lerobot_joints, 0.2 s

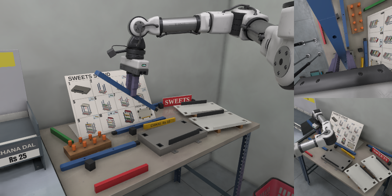R joints 43 104 -90 108 -76 79 -28, 714 122 253, 5 11 -99, 100 5 5, 21. Torso joints 666. Base. Camera 101 484 457, 78 -55 -31, -57 -82 1
{"j1.pos": 43.0, "j2.pos": 104.1, "j3.pos": -89.9, "j4.pos": 108.3, "j5.pos": -76.5, "j6.pos": 79.0, "j7.pos": -28.2, "grip.pos": 19, "t1.pos": 665.6, "forward.pos": 0.0, "left.pos": 0.0, "turn_left.pos": 0.0}

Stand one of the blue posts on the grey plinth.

{"j1.pos": 49.7, "j2.pos": 99.6, "j3.pos": -85.9, "j4.pos": 106.0, "j5.pos": -72.6, "j6.pos": 77.0, "j7.pos": -36.2, "grip.pos": 11, "t1.pos": 665.6, "forward.pos": 0.0, "left.pos": 0.0, "turn_left.pos": 0.0}
